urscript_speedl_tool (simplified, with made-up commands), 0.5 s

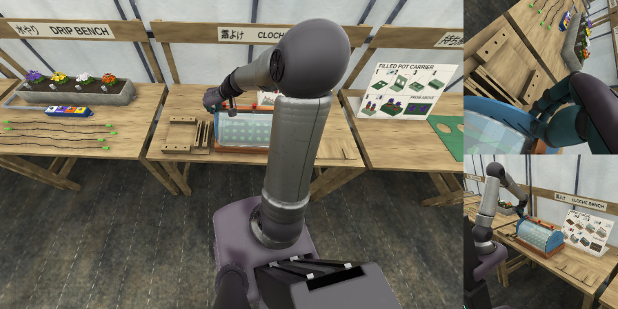R -78 553 558, 1 94 34, -100 0 5, 0, tips 15 39 124, 24 53 126, 6 53 126, -10 42 56, -22 41 52. Base. Camera 787, 0 86 51, 100 0 0

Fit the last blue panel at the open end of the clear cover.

speedl(in_tool([0.004, 0.007, 0.009, -0.01, -0.07, -0.02]), a=5)
rq_move(255)
set_thumb([0.000, 0.000, 0.000])
set_index([0.000, 0.000, 0.000])
set_middle([0.000, 0.000, 0.000])
set_ring([0.000, 0.000, 0.000])
set_little([0.000, 0.000, 0.000])
set_base([0.000, 0.000, 0.000])
